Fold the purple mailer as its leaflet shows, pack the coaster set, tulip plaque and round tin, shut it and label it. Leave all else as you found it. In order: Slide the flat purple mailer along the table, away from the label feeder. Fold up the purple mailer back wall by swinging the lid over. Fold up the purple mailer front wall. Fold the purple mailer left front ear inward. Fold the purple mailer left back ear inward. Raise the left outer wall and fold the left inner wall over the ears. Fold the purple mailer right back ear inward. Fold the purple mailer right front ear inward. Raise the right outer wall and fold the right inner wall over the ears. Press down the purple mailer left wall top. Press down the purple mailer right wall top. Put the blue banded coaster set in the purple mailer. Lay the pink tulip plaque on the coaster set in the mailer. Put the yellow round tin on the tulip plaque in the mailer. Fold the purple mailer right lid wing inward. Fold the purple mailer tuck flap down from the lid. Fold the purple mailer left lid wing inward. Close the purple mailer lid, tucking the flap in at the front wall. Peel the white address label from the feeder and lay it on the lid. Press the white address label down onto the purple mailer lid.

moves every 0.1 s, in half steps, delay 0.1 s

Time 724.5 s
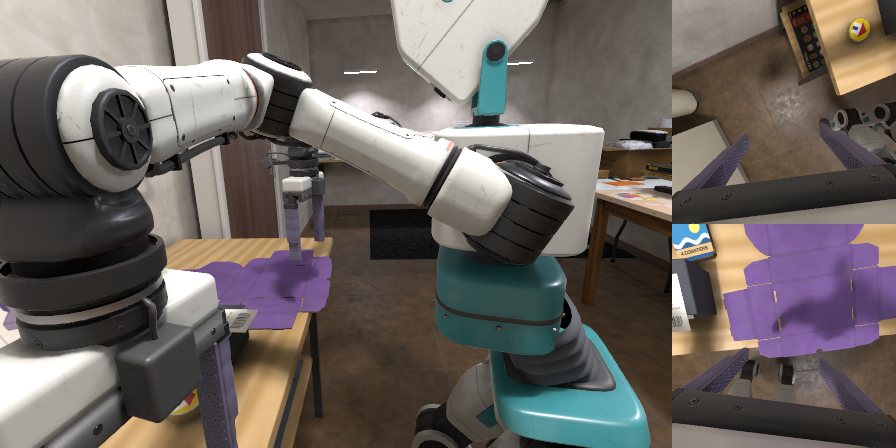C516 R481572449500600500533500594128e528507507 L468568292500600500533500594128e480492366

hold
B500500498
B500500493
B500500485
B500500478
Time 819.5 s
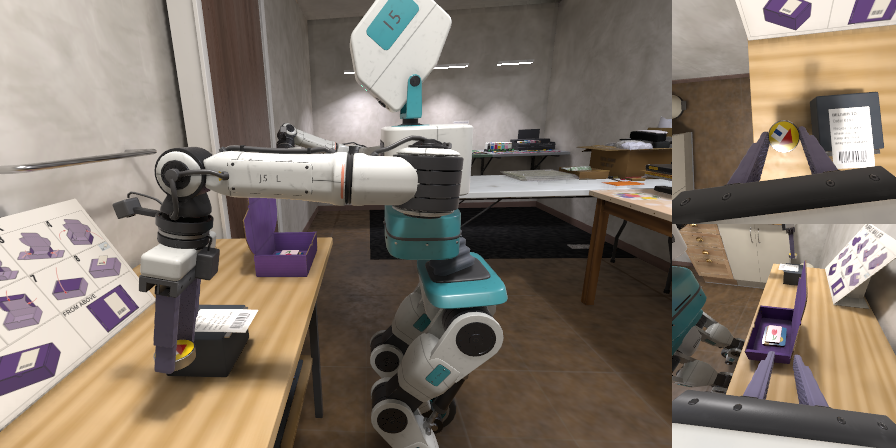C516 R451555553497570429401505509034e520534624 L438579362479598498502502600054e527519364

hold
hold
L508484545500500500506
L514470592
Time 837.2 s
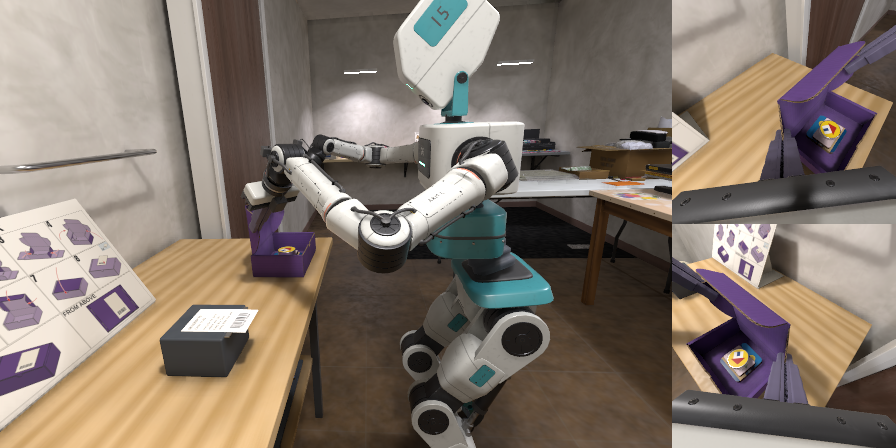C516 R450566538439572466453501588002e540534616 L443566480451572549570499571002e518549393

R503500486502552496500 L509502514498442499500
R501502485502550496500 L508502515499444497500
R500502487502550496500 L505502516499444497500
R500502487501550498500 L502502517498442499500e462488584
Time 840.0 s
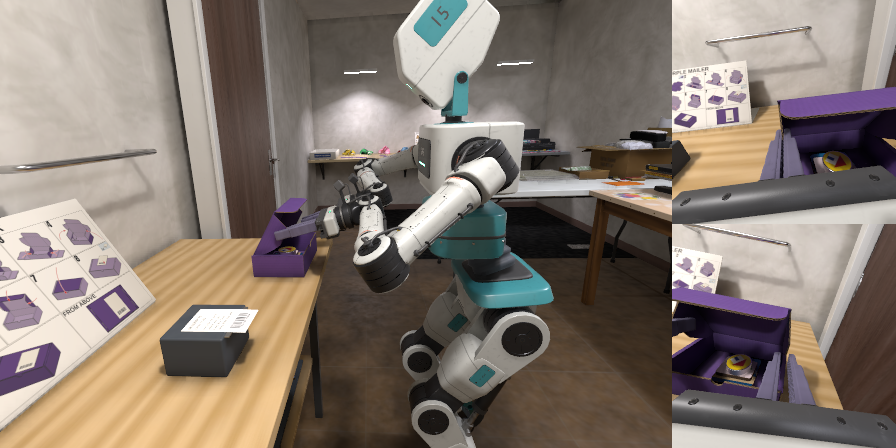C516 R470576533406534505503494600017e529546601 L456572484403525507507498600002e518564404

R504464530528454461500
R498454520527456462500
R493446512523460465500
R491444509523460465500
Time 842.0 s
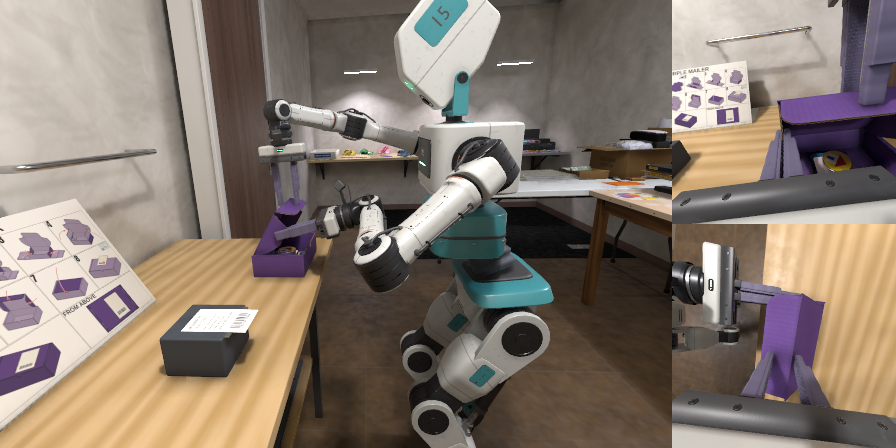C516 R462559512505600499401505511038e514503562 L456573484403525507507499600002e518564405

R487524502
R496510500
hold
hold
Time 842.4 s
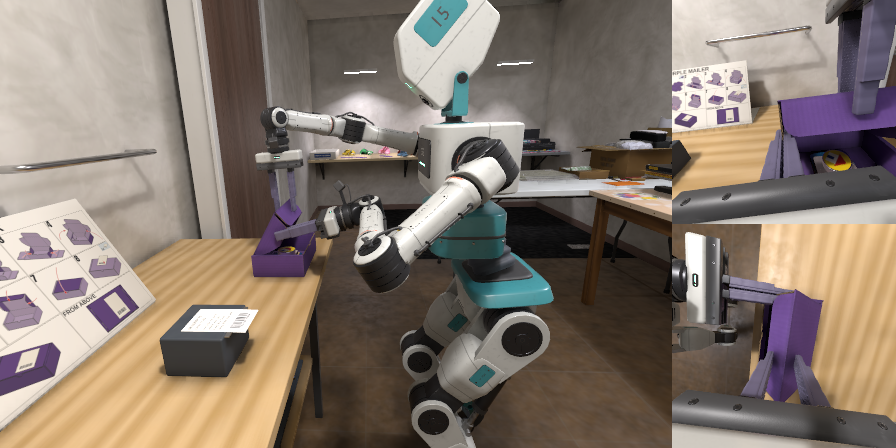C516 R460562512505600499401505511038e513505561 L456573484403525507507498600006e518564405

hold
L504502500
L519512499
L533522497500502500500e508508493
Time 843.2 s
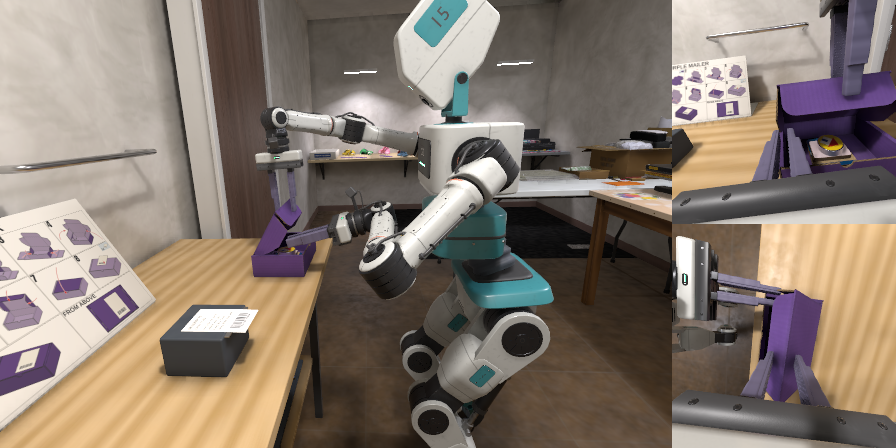C516 R460562512505600499401505511038e513505561 L464577483404526509509498600014e521566403

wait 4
L498500499
hold
hold
L493496453
R500506500501500503500 L488492409496500503520e537458406
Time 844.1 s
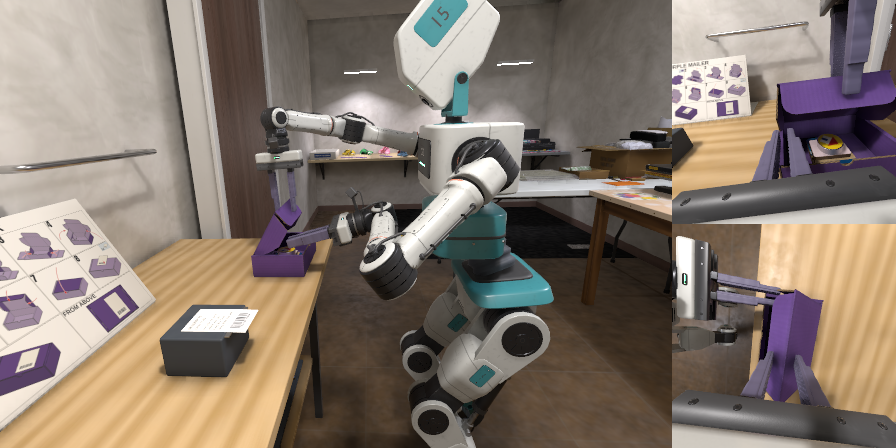C516 R460562512505600499401505511038e513505561 L464578483404526509508498600014e521567403

R507514499503502515500 L484498403481504506500
R517524498503502529500 L482506415465508511500
R527532496503500536500 L485510415456508515500
R529536497505500541500e518484560 L493512403450508516500
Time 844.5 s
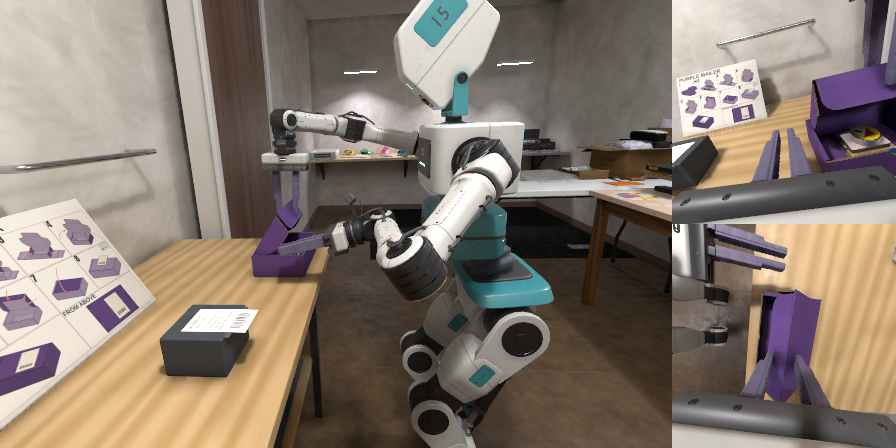C516 R462564512493600501401493511038e514504569 L461577464403523508511512599018e530557383

R526540498504500543500e517484545 L504512395445510518500
R523540499504500543500 L513510396445512518500
R521544500505500541500 L519510397445512518500
R519548499506500544500 L522510396445510518500
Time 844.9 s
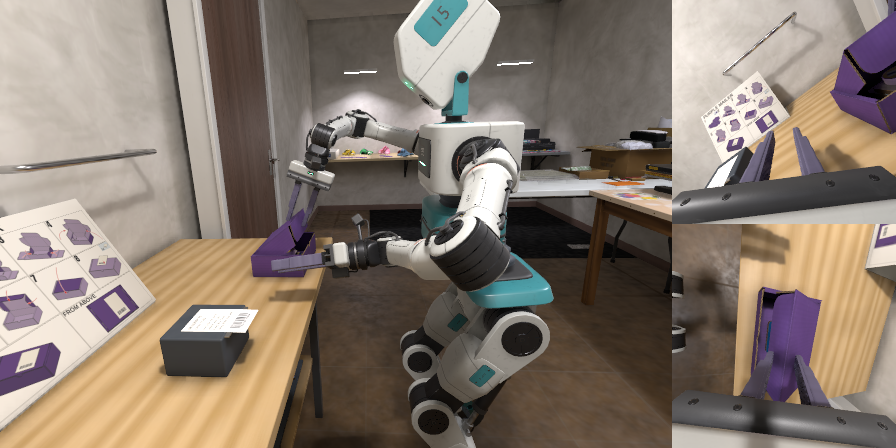C516 R467572512460591505409459510038e518501579 L462579441401513509514552584034e547545367

R516540500504500527503 L522506396447510519500
R513524498499500486500 L523504399446510521500
R510514499495502454500 L520504400444512520500
R505508498492502443500 L510502401442512519500
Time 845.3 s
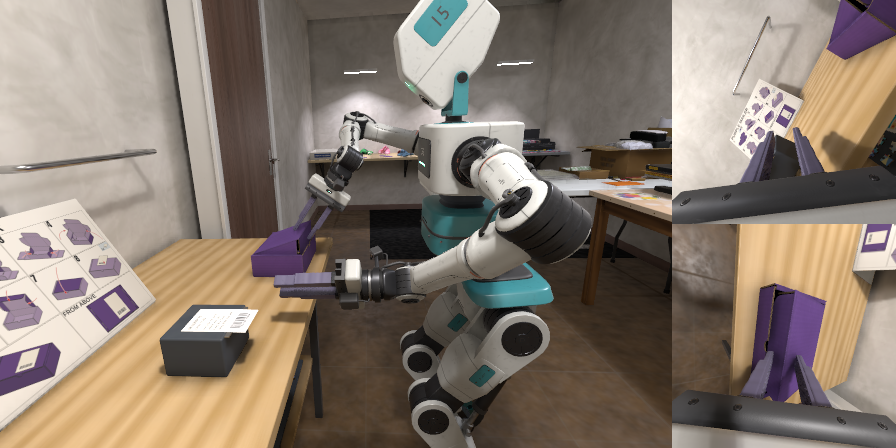C516 R471580511446584507416446509042e517503578 L467581418401503514510584553034e565532359

R505510498493500442500 L497502405442510519500
R505512498493498446500e487524477 L480502410444512520500
R505512498493498453500 L477502429453510516500
R504512497495500463500 L488500464477504508500
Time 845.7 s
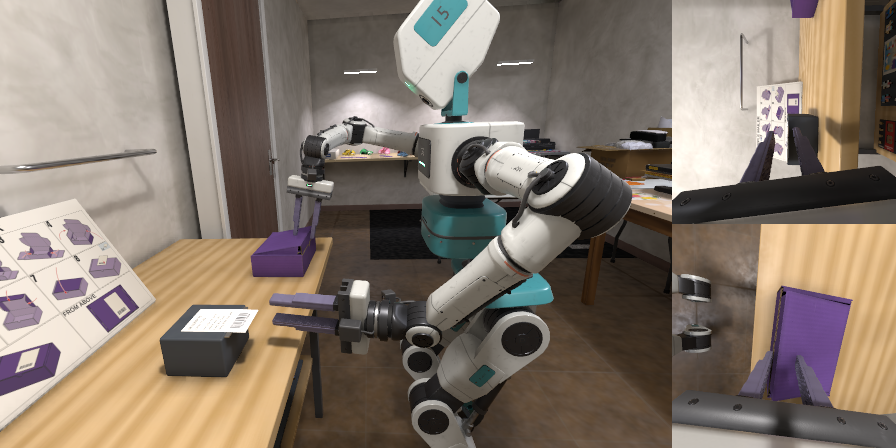C516 R472582511485599502402485511042e515508577 L466582397403497524500599511034e573525358

R504514497495500475500
R501516498
R500514500499500497500
hold
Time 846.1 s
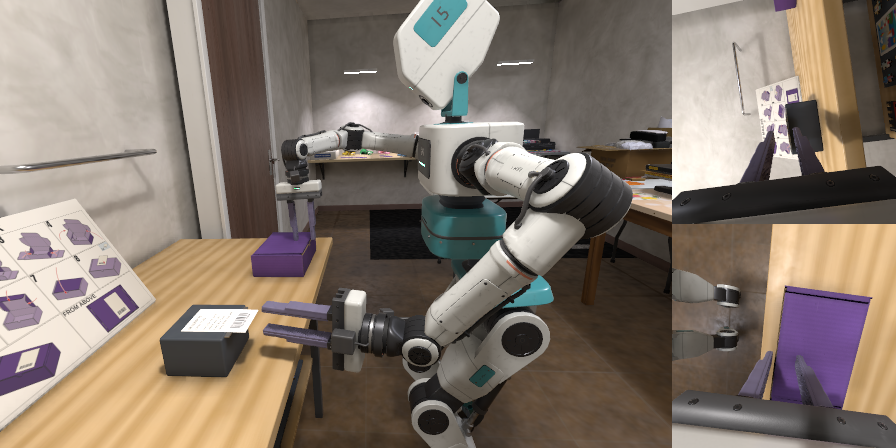C516 R473585511505600499401505512042e513513573 L465582392404496526496600501034e573525358

R500490500
R500462500
R492448502496512500460
R482462508489538499460
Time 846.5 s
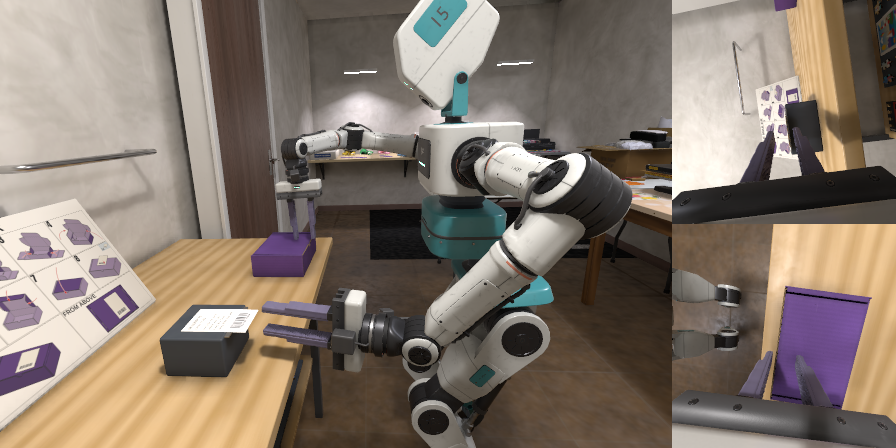C516 R473582511505600499401505512042e513512572 L465582392403496526496600501034e573525358

R471482516483558498460e508496532
R466488516481564497462e513498539
R465486518481566497500e511504538
R465484518481566497500e513504539
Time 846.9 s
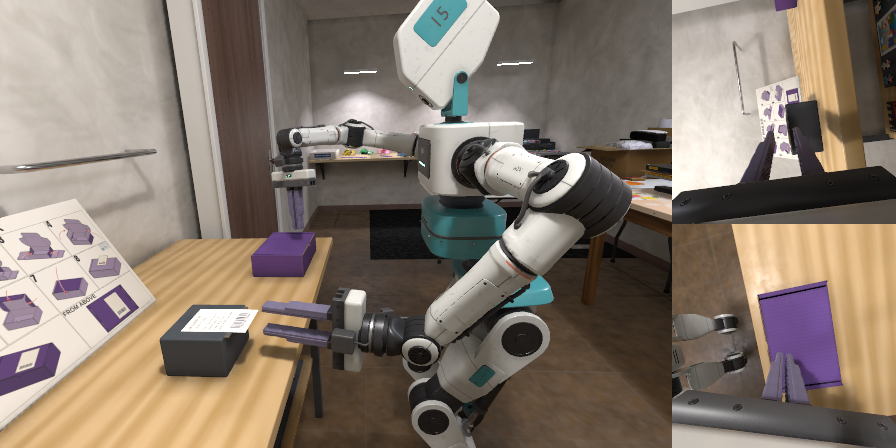C516 R467576514504599487412509547000e515510579 L465582392403496526496600501034e573525358

R465486518482564499500e515502540
R465486518482564499500e516498538
R465486519481564497500
R465484519481564497500
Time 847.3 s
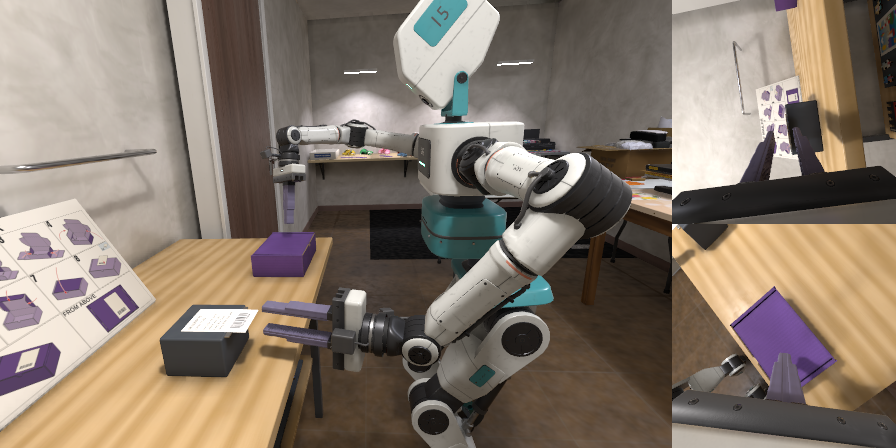C516 R460573518494596473446520582000e518511587 L465582392403496526496600501034e573525358

R465486519482566499500
R464484521482566499500
R470488518485552499500e515492522
R486494509492524498500
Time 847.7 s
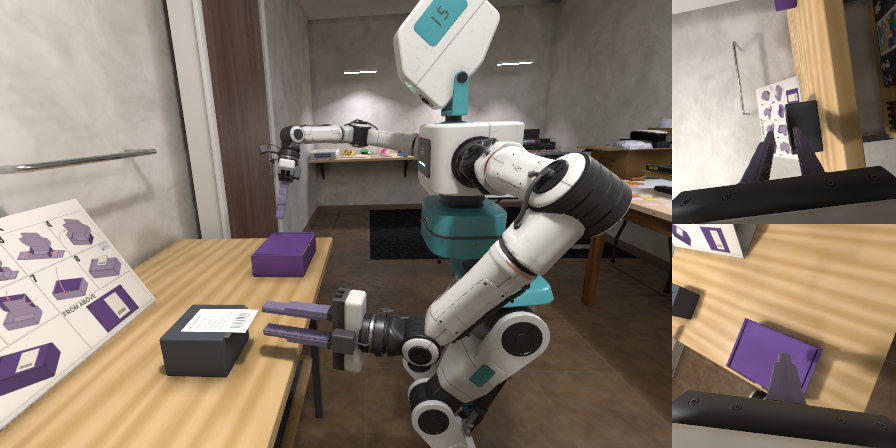C516 R452570522480592466492533594000e522511594 L465582392403496526496600501034e573525358

R496500503498506499500
hold
hold
hold
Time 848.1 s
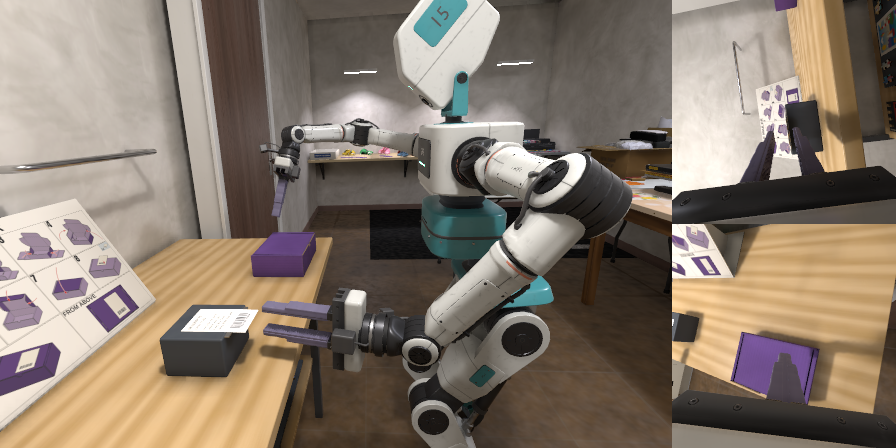C516 R450569524477591465503537593000e523510595 L465582392403496526496600501034e573525358

L486502501500500500490
L472502501
R500500500 L467502503
L470502502
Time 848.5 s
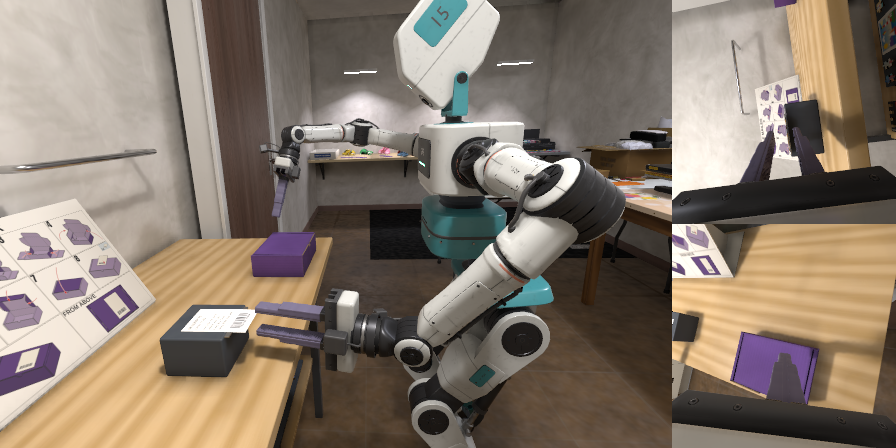C516 R450569524477591465503537593000e523510595 L461582392404496526496600501033e571526358

L471502503498500499500
L471502503
L481502501
hold
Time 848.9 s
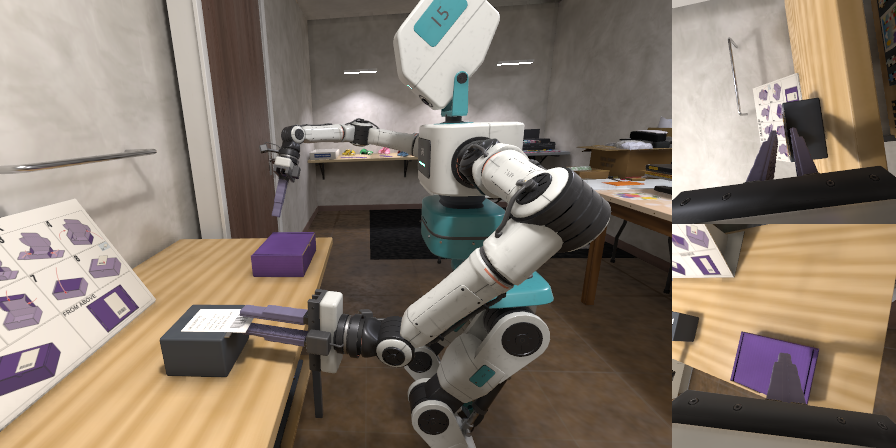C516 R450569524477591465503537593000e523510595 L454583393404496526496600500024e568529359

hold
L503500499500500500476
hold
L500500500
hold
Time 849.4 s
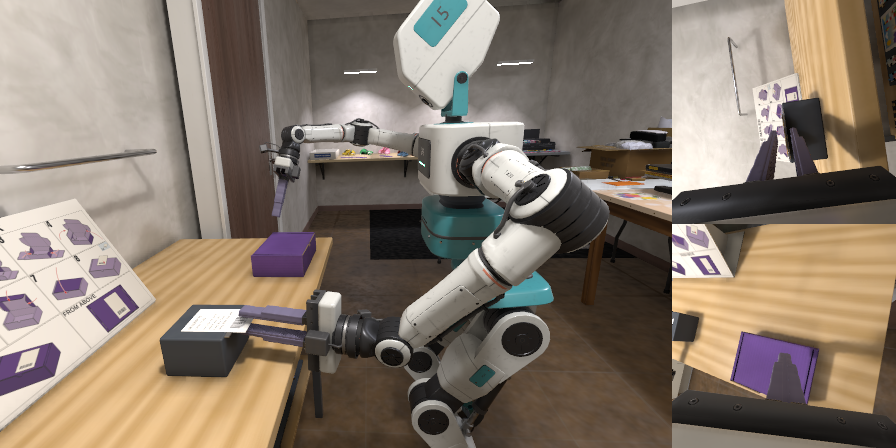C516 R450569524477591465503537593000e523510595 L455583393404496526496600500024e567530359

hold
hold
L500498500
L507484499
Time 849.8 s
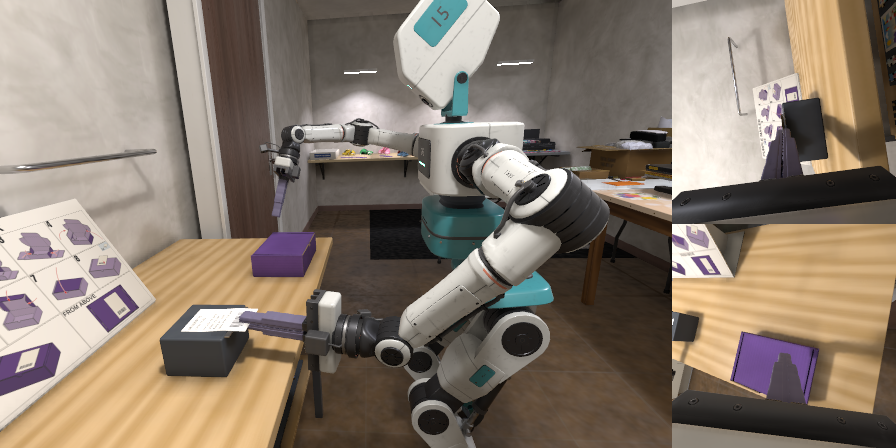C516 R450569524477591465503537593000e523510595 L454583393404496526496600500000e567530359

L514468499
L516450500
L512440507
L509458546
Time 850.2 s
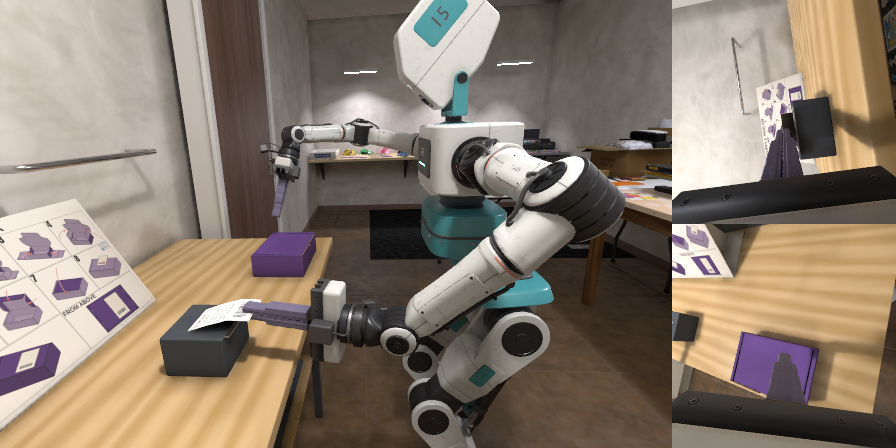C516 R450569524477591465503537593000e523510595 L457576392403496526496600500000e572525358

L509486589
L508500607
L508502607500502500500
L511500606
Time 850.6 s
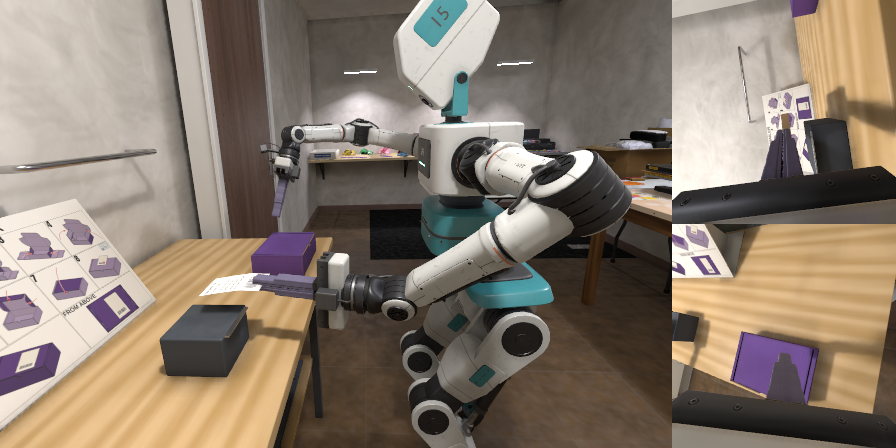C516 R450569524477591465503537593000e523510595 L459571409403497526496600500000e572525358

L510500608
L510500608e437544516
L509500605500502500500
L508498607
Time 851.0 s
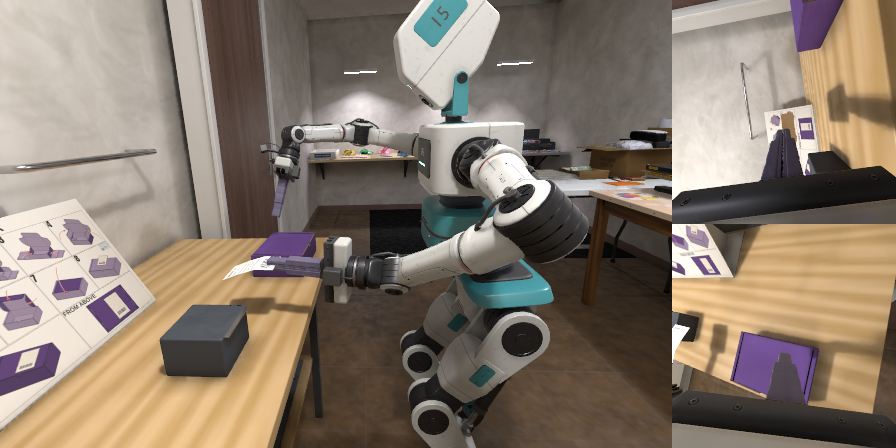C516 R450569524477591465503537593000e523510595 L461571433404497526497600501000e561534360

L510502608
L511500606
L511500606
L508500607e423562575
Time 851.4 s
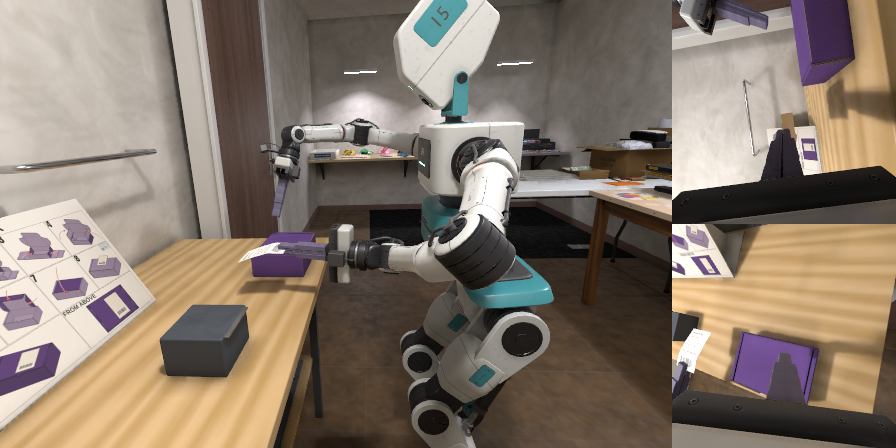C516 R450569524477591465503537593000e523510595 L463571456404497527497600501000e544547369

L508502607e428558584
L511502606500502496500e435550590
L511506606499502490500e444546595
L510506608499502490500e449542602
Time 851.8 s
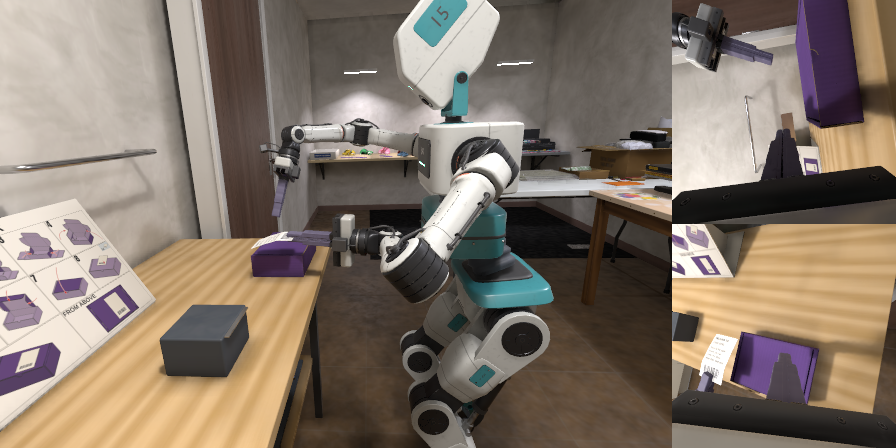C516 R450569524477591465503537593000e523510595 L466571480404498527498600501000e528560388

L510508608499500490500e458538607
L511508606499500490500e466530609
L510510599499502488500
L506520560499502488500
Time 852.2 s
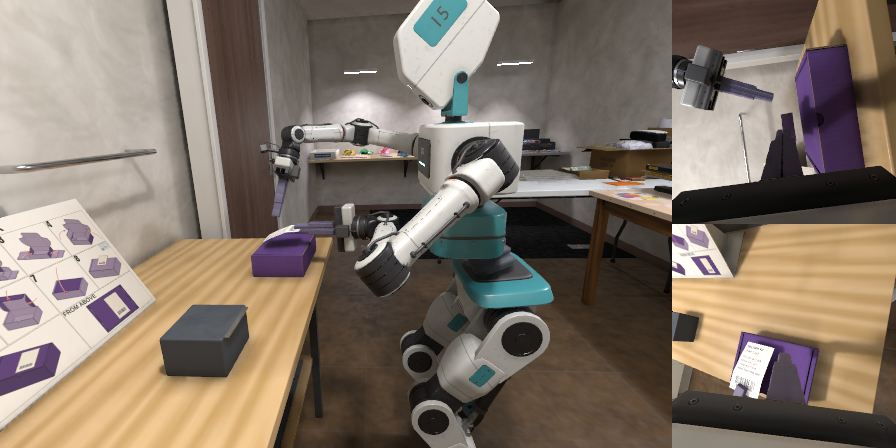C516 R450569524477591465503537593000e523510595 L468573504404506527506600499000e518569412

L501534519499500488500
L498540499499500488500
L498538499499502490500
L500522500
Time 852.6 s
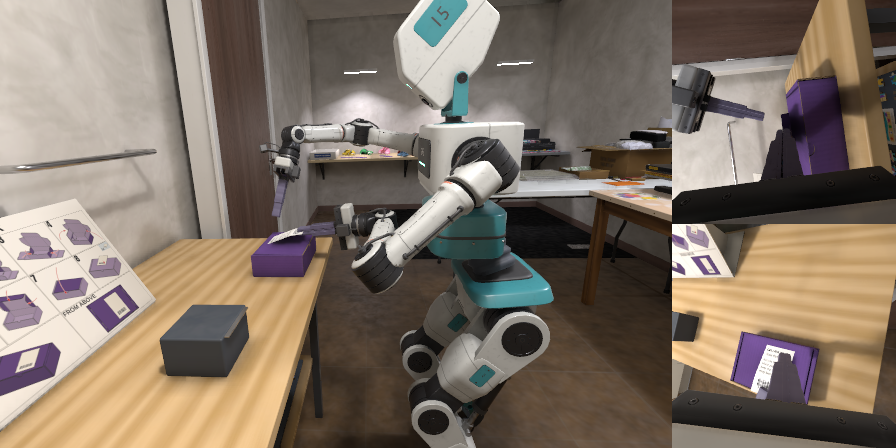C516 R450569524477591465503537593000e523510595 L468579512405514527515599499000e518572420

L500508500499500497500
L500502500501500498500
L500500500
R499504497
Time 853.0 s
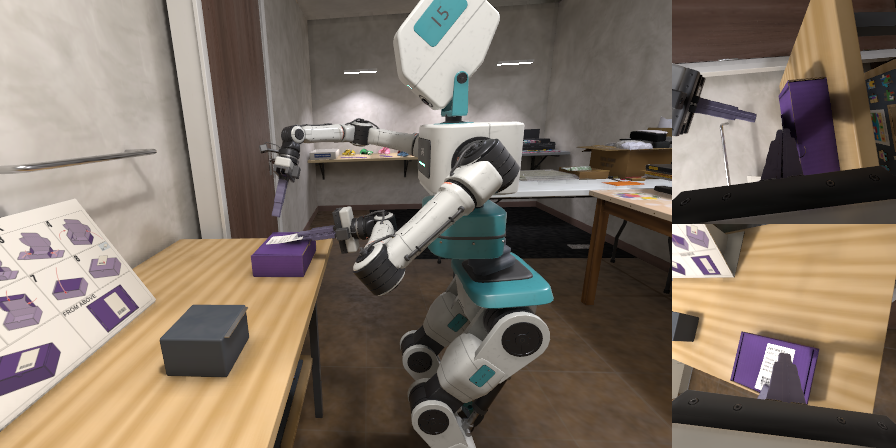C516 R450569524477591465503537593000e523510595 L468582512405517528517598498000e519573420

R494522481
R489544465
R488554459
R489552462
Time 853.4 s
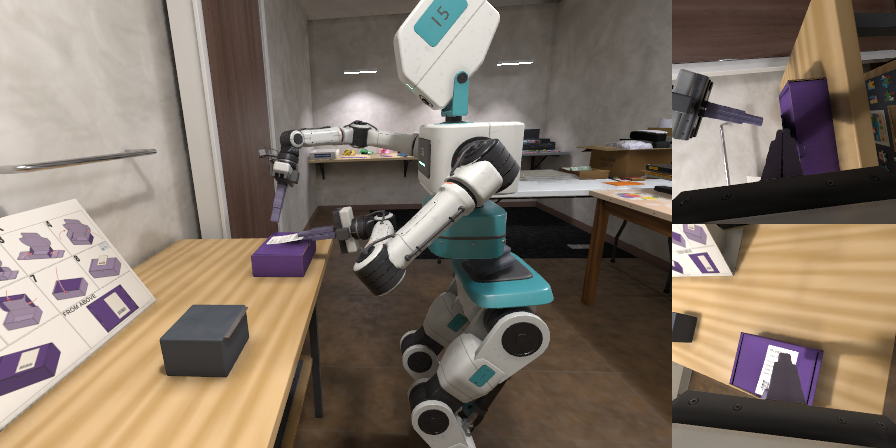C516 R448574520477591465503537593000e521512592 L468582512405517528517598498000e519573419

R492538477
R499524493
R500516500
R500514500 L500500500500500500516
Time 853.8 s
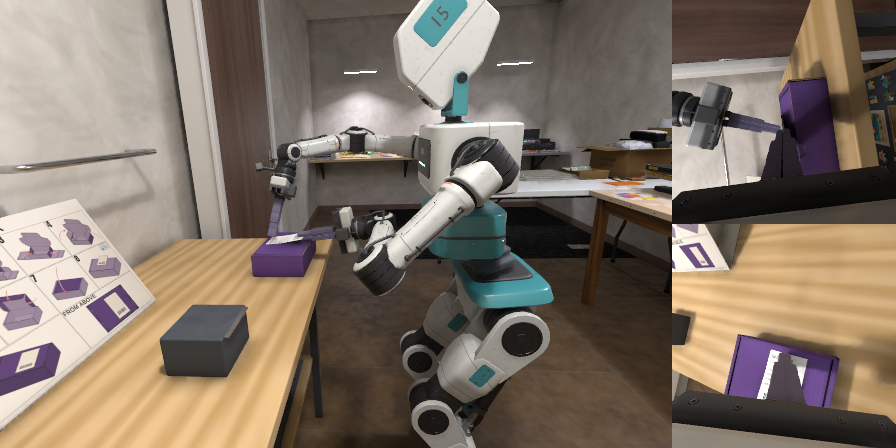C516 R447583514477591465503537593000e518516588 L468582512405517528517598499000e519573419

R500508500e502496501 L500498500
R500504500 L500494500
L500492500
L501494498
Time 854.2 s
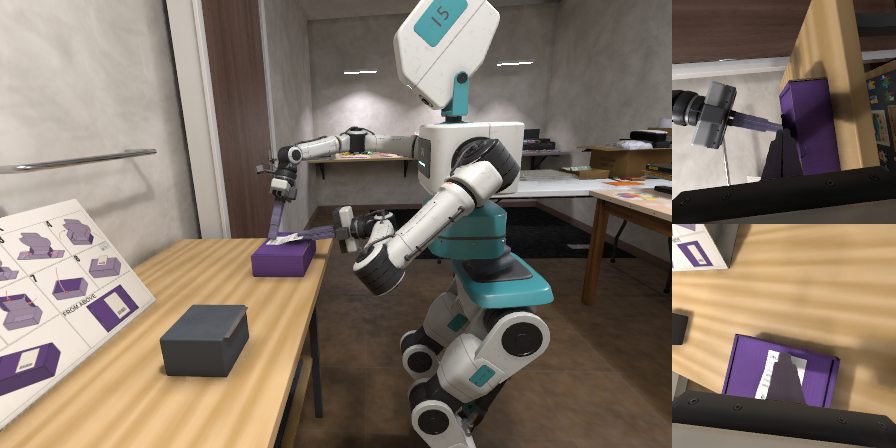C516 R447584514477591465503537593000e518516588 L468582512406517528517598498006e519573419

L501496498
L504498500
L522498498e501500503
L541498495e504506505
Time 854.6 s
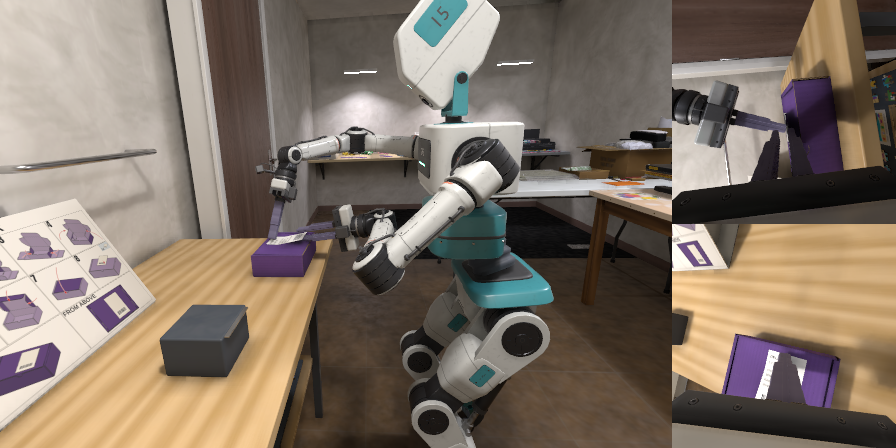C516 R447584514477591465503537593000e518516588 L468581512405517528517598499016e519572419

L548496494
L546500495
L522516498
R503504499 L499530502
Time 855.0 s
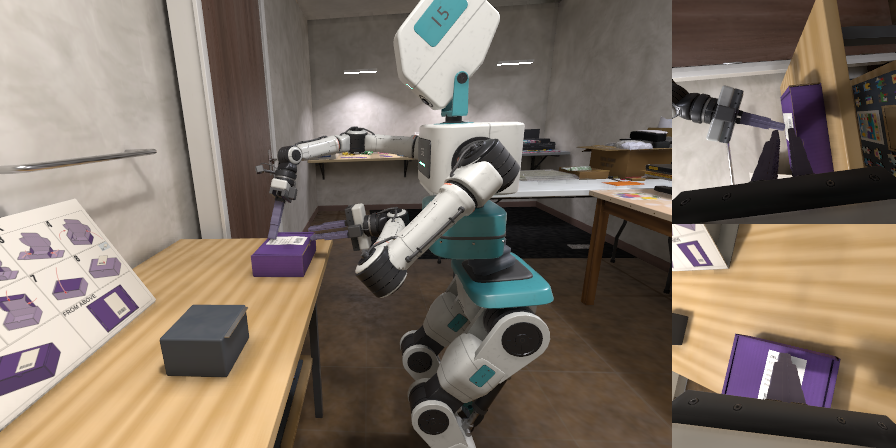C516 R447584514477591465503537593000e518516588 L478580511406517528517598499016e520575420

R517504498 L493522501
R534504496
R543504496
R546506495501498498500
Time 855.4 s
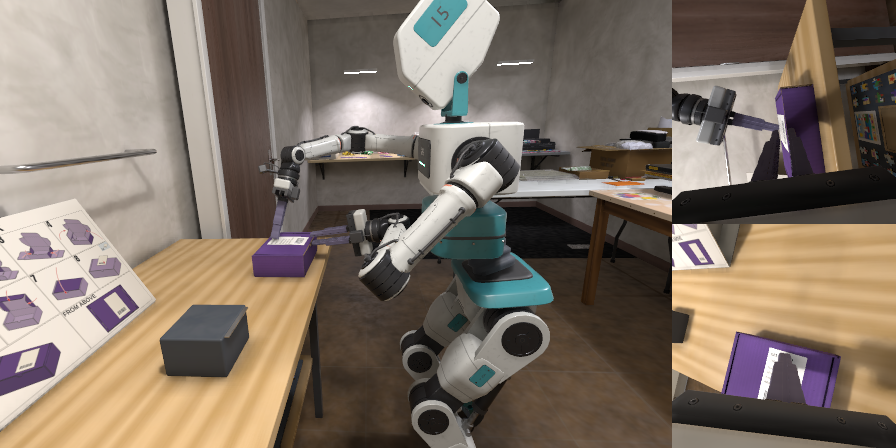C516 R450584514476590465503537593000e519516590 L478584511406517528517598499016e522576420

R544506494
R546506495
R546506495
R544504494e512486516
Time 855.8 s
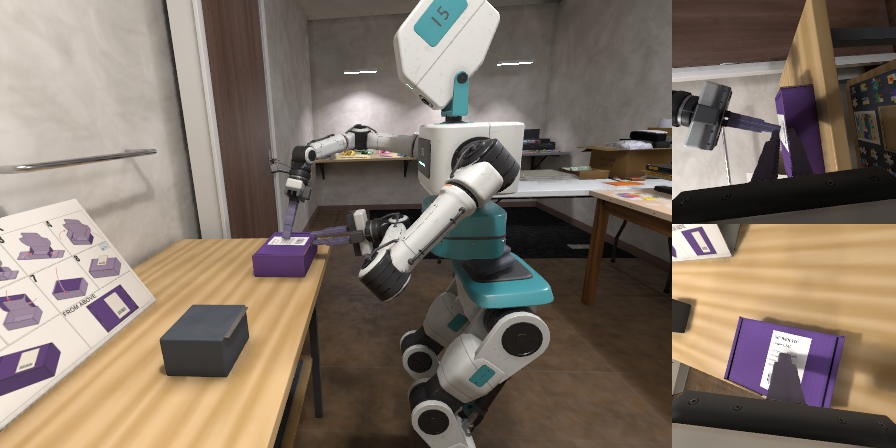C516 R459584513476591465502536593000e522514595 L478584511406517528517598499016e522576420

R544504494
R541502495
R524502497
R507496499500500500530
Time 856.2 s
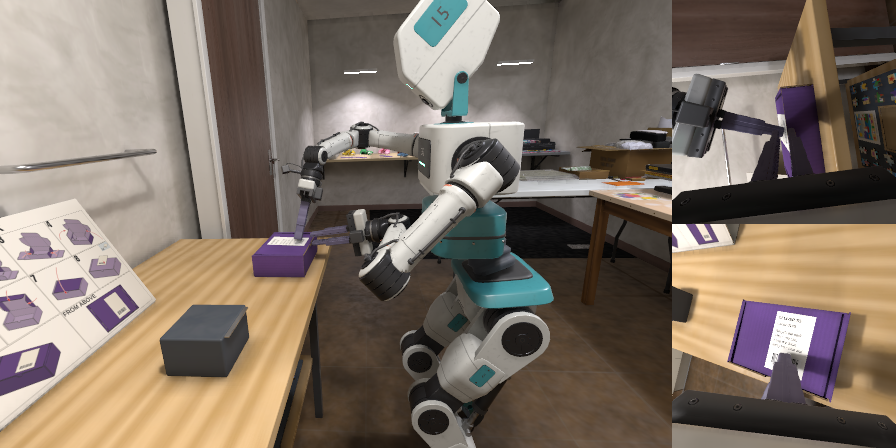C516 R468585512476591465502536593000e524512598 L478584511406517528517598499016e522576420

R502464508
R503432520 L503500499
R509432546 L520496497
R514446571 L533488497501500503524
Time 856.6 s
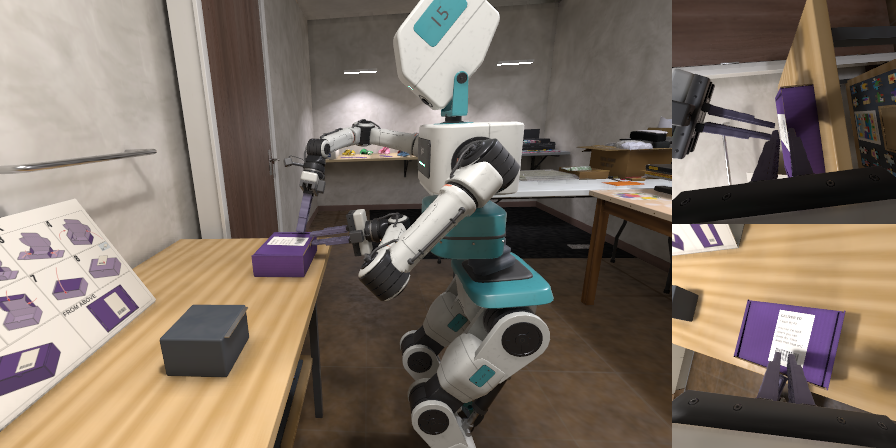C516 R470577514476591465502536593023e527509600 L478584511405517528517598499016e522576420

R515452581e551488553 L525454500501500519500e493496512
R515454581e553488549 L509418500503500536500e481482510
R515456581e551494544 L500402500505500541500e479478509
R514458576 L497408501504500539500e480478507
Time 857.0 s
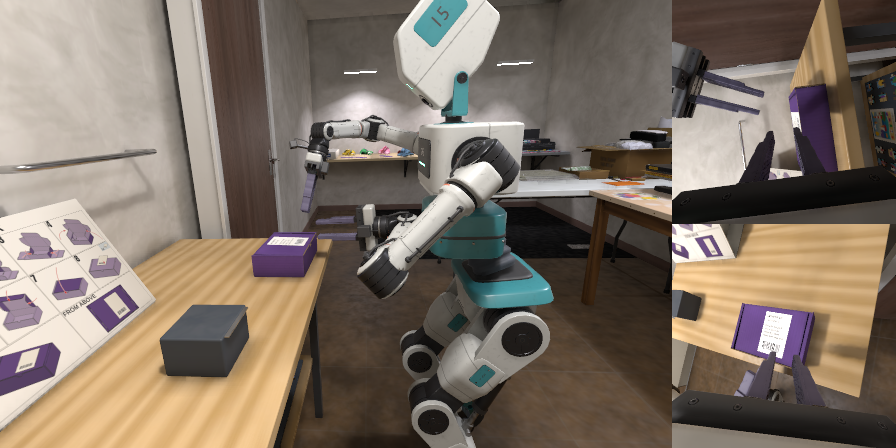C516 R473566531476591465502537593030e538507612 L483574510404503528503600500040e520575422

R509474546 L500446500503500524500
L500484500
R500502500501500498500
hold
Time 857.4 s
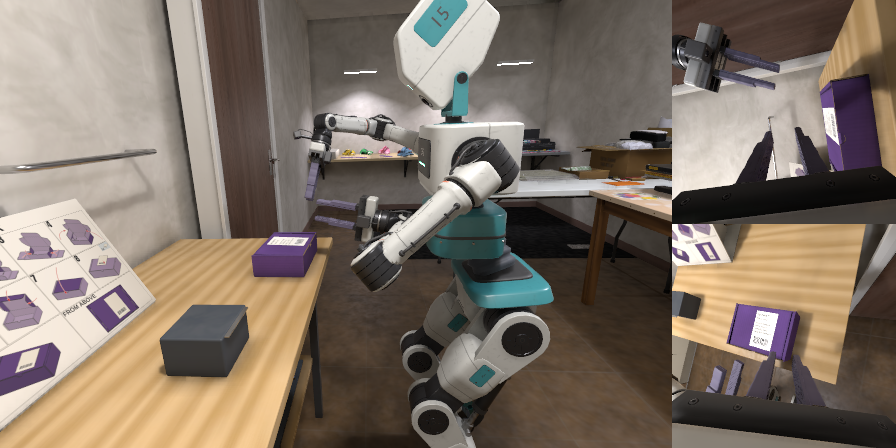C516 R475560541476590465502537593030e545507617 L483561511405485528485599502040e518572422

L500500500
hold
R498500499
hold
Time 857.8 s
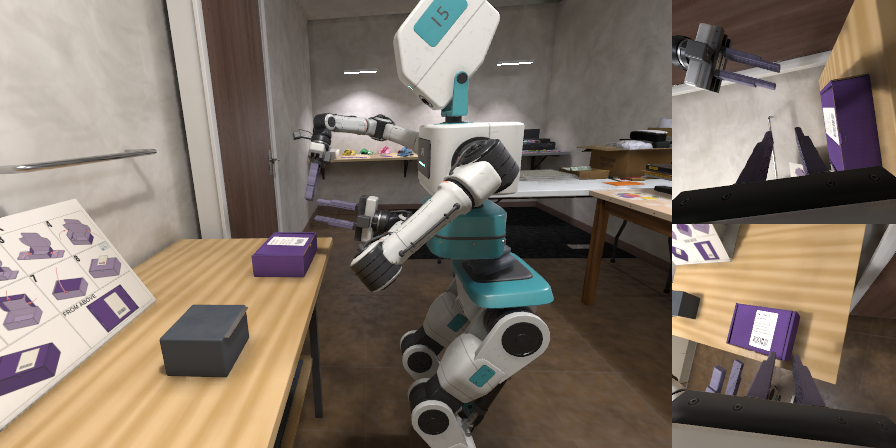C516 R475560541477591465502537593030e544507617 L483561510405485528485599502040e518572422

hold
hold
hold
hold
